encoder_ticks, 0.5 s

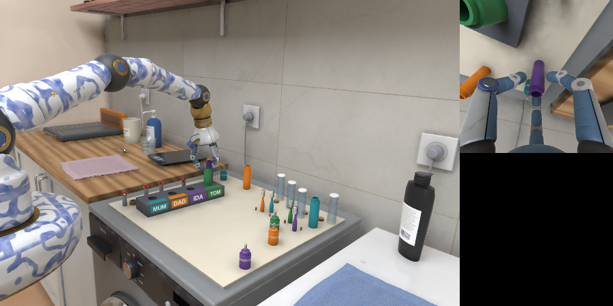R joints -22 66 -23 46 20 59 -74, 727 147 76, 20 -1 -98, 18 98 2, 40, tips 0 -27 146, 24 14 147, -24 14 147. Torso joints 585. Base. Camera -28 -754 441, 66 70 -26, 73 -68 3
1795,2803,1789,2576,2278,2721,1206,40,0,-27,146,24,14,147,-24,14,147,585,0,0,2048

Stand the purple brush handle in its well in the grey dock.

1794,2800,1790,2583,2278,2716,1205,30,0,-23,147,19,11,147,-21,12,147,585,0,0,2048
